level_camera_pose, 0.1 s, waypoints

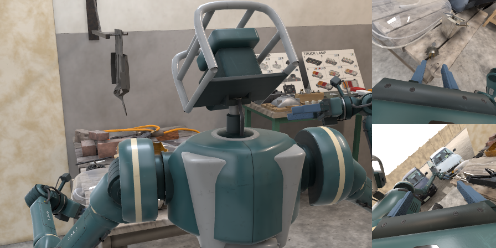R 305 282 1145, -99 13 9, 14 38 91, 110. L -340 642 1257, 53 58 61, 75 1 -66, 38. Base. Camera 694, 0 26 97, 100 2 0
R576570536401513509514538591110 L415661564553558561575501434038 B500500500

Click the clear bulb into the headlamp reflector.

L417663568553558562576501435038
